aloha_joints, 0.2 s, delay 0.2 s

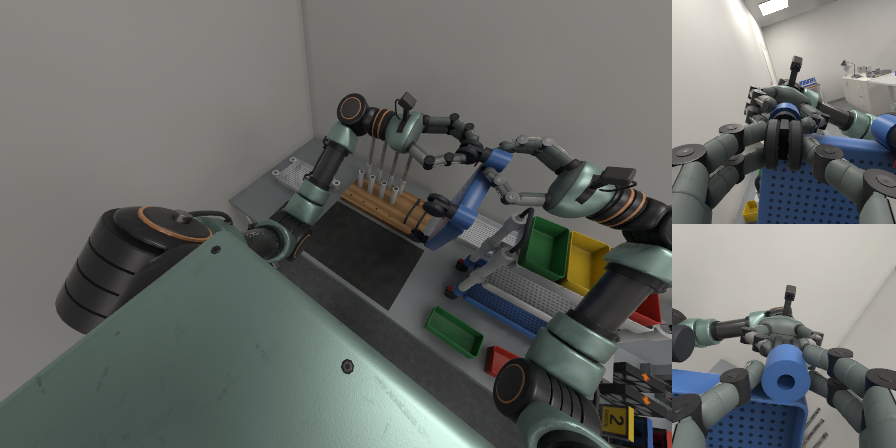R joints 35 -2 96 90 -91 8, 533 7 509, -3 100 2, 84 1 55, 29, tips 0 -23 145, 12 23 147, -12 23 147. L joints 32 13 98 104 -85 19, 534 72 504, 3 -100 5, -94 -5 -34, 21, tips 0 19 144, 12 -19 146, -12 -19 146. Torso joints 769. Base. Head 37 55. Camera 113 45 768, 45 35 -82, 61 -79 0
[0.554, 0.221, 1.709, 1.810, -1.483, 0.332, 0.17, 0.000, 0.019, 0.144, 0.012, -0.019, 0.146, -0.012, -0.019, 0.146, 0.609, -0.033, 1.678, 1.578, -1.582, 0.132, 0.23, 0.000, -0.023, 0.145, 0.012, 0.023, 0.147, -0.012, 0.023, 0.147, 0.769, 0.000, 0.000, 0.000, 0.653, 0.960]

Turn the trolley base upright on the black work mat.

[0.552, 0.221, 1.710, 1.815, -1.479, 0.331, 0.05, 0.000, -0.014, 0.126, 0.012, 0.012, 0.130, -0.012, 0.010, 0.132, 0.606, -0.033, 1.674, 1.577, -1.582, 0.125, 0.07, 0.000, 0.013, 0.126, 0.012, -0.006, 0.134, -0.012, -0.006, 0.134, 0.769, 0.000, 0.000, 0.000, 0.653, 0.960]
